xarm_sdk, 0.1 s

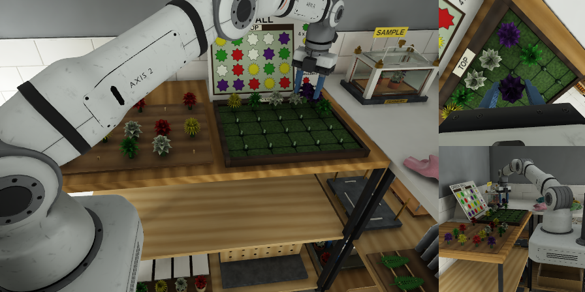R 528 -578 118, 0 0 -100, -68 -74 0, 51. Base. Camera -199 -246 499, 78 -7 -62, -8 -100 2
arm.set_servo_cartesian([528.5, -578.2, 118.5, 179.9, 0.1, -42.6])
arm.set_gripper_position(396)
base.move(0.0, 0.0, 0.0)

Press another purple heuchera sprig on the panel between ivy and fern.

arm.set_servo_cartesian([528.6, -578.1, 118.4, 179.8, -0.1, -42.6])
arm.set_gripper_position(309)
